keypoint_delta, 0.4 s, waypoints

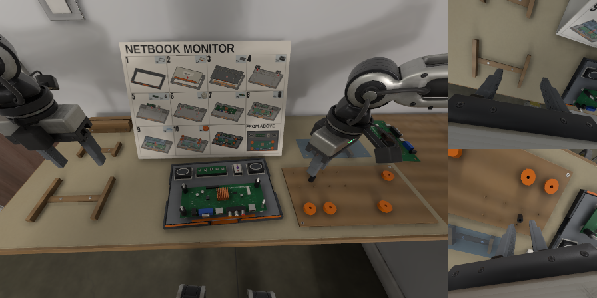R 223 338 256, 0 100 0, -83 0 -56, 26. L -305 291 239, 0 100 0, 100 0 8, 70. Base. Head 4 47. Camera 1255, 0 73 68, 100 0 0

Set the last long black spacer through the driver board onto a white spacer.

R504541500502499499500499502 L500500500 B500500500
